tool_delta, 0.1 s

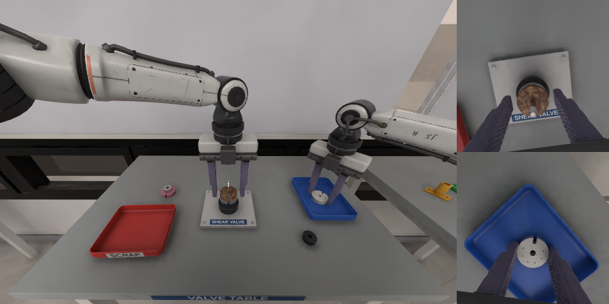R 291 364 344, 0 100 0, 63 0 -77, 47. L 0 312 310, 1 100 0, 100 -1 0, 65. Base. Camera 384, 0 51 86, 100 0 0

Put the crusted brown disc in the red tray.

R500500500500500500490 L500500500500500500460 B500500500
